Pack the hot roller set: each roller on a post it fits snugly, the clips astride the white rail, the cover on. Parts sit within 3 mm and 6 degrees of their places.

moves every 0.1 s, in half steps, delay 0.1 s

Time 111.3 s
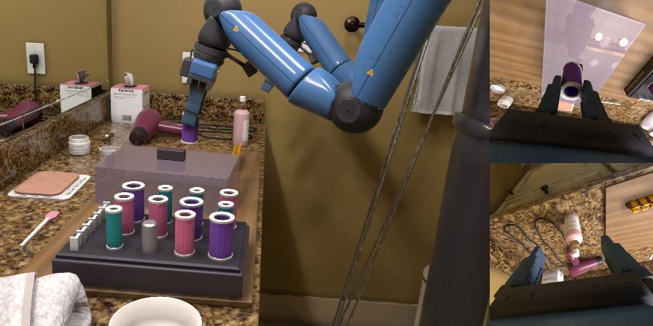C517 R521553622461592506484500401094e585543565 L475555497473596503500503400035e554538466

L491488392502468506500
L492488394502468506500
L493488392501468504500
L493488392501468504500
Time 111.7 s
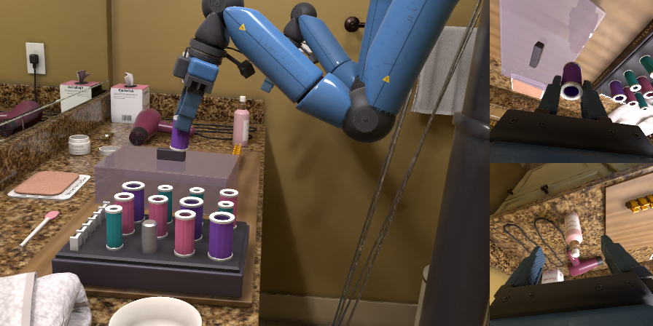C517 R521553622461592506484500401094e585543565 L473552474469595498524506403035e557539459

L492488394501470504500
L492490394500470503500
L491488392500472503500
L492490394498474501500
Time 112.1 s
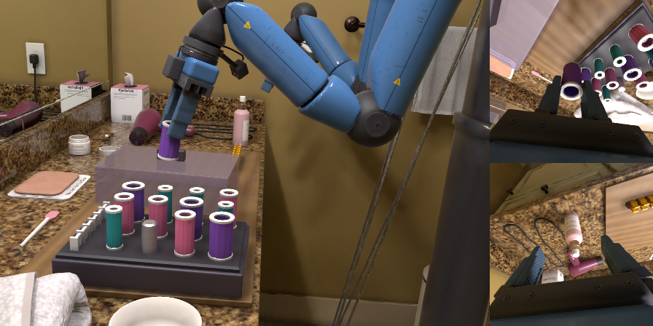C517 R521553622461592506484500401094e585543565 L471550450468594492546508411035e556539454

L493492392498474501500
L493498392499474498500
L496506396498476497500
L496524407498480494500
